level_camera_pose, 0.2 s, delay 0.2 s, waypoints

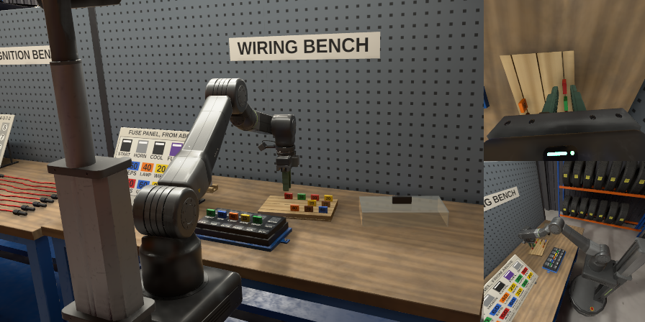R 127 590 1720, 0 100 0, 29 0 96, 23. Base. Camera 659, -2 27 96, 100 6 0
R532648680500600500529500596023 B500500500

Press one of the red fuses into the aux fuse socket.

R533655680500600500532500595023 B501500500
